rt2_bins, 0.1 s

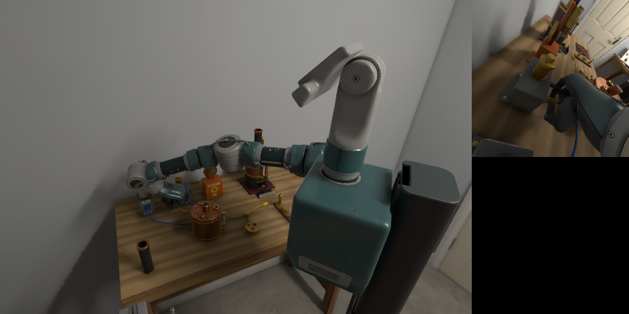R 610 -82 36, 4 -12 -99, -66 -75 7, 3, tips 16 36 104, 18 63 109, 7 45 63, -11 43 56, -22 42 51. Base. Camera 18 494 701, 43 -76 -49, -87 -50 0

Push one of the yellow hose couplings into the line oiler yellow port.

0 125 130 129 127 127 132 249 128 128 128 128 128 128 128 128 128 128 128 128 128 128 128 128 128 128
